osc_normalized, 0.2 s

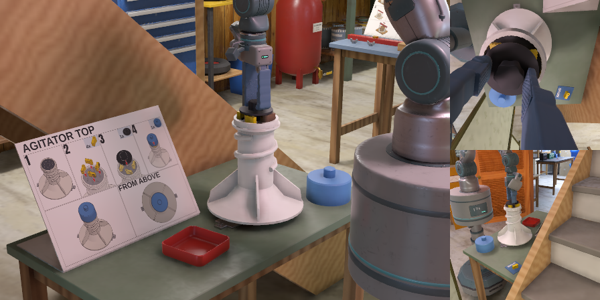R 525 111 293, 0 1 -100, 100 -7 0, 47. Base. Camera -925 1053 778, 81 -48 -34, -51 -86 0

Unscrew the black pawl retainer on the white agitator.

[-0.017, -0.056, -0.001, 0.003, 0.001, -0.699, -0.05, 0.000, 0.000, 0.000]
